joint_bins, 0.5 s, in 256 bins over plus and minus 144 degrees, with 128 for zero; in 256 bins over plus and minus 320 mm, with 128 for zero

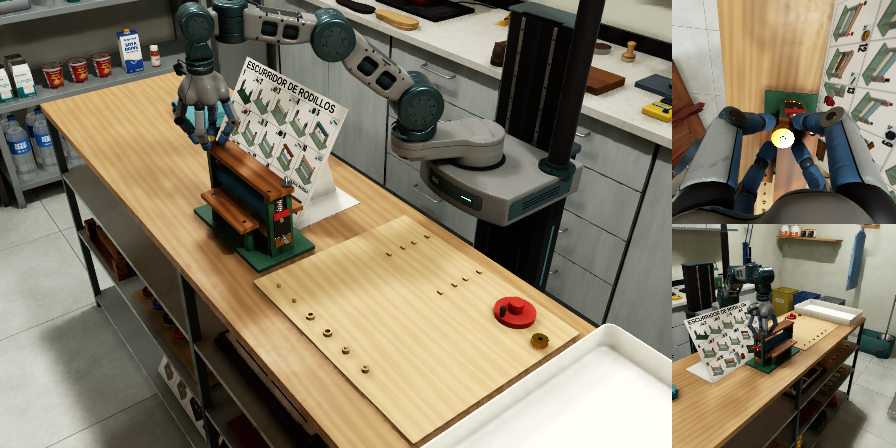R joints 26 -1 42 46 -9 92 -157, 655 -269 198, 0 -1 -100, -77 63 0, 38, tips 0 -28 157, 29 0 158, 0 28 157, -29 0 158. Torso joints 590. Base. Camera 1209 986 875, -48 -67 -56, -81 59 0

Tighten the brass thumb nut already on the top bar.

128 128 128 127 127 128 129 50 128 130 128 126 128 128 128 126 128 130 128 128 128 128 128 128
